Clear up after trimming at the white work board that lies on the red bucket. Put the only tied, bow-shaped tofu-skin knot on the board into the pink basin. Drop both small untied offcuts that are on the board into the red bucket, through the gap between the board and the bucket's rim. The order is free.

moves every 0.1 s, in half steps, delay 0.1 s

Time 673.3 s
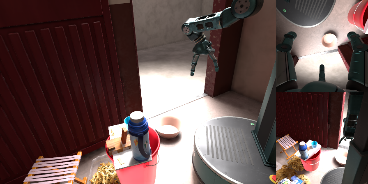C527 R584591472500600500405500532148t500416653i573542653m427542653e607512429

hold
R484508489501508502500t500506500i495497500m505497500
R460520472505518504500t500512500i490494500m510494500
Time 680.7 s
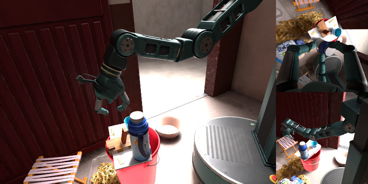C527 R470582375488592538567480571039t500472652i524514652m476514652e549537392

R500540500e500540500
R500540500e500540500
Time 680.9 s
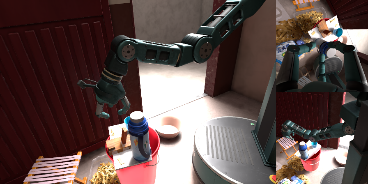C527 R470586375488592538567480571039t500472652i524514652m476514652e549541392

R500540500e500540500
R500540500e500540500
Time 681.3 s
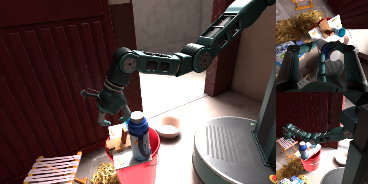C527 R470595375488592538567480571039t500472652i524514652m476514652e549550392

R500538500e500540500
R500538500e500540500
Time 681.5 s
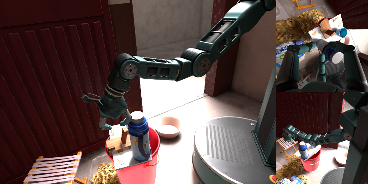C527 R470599375488592538567480571039t500472652i524514652m476514652e549554392

R500538500e500540500
R501540502e500540500
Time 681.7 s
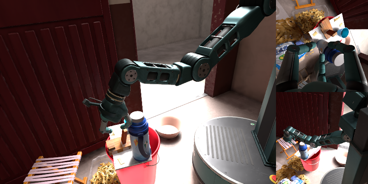C527 R470603375488592538567480571039t500472652i524514652m476514652e549558392

R501538502e500538500
R500536500e500538500
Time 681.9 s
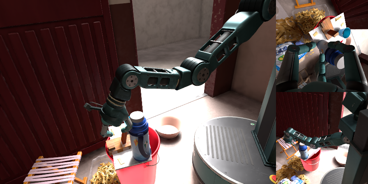C527 R470607375488592538567480571039t500472652i524514652m476514652e549562392

R500536500e497540499
R500534500e497540499
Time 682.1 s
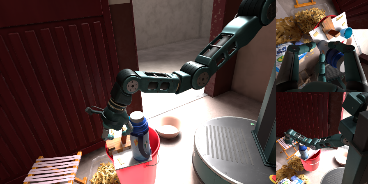C527 R470611375488592538567480571039t500472652i524514652m476514652e549566393

R500528500e497536499
R500520500e497526499
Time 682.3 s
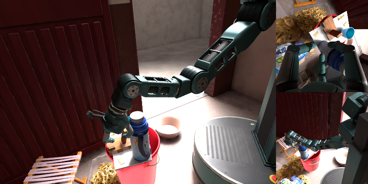C527 R470615375488592538567480571039t500472652i524514652m476514652e549571392

R500514500e500516500
hold
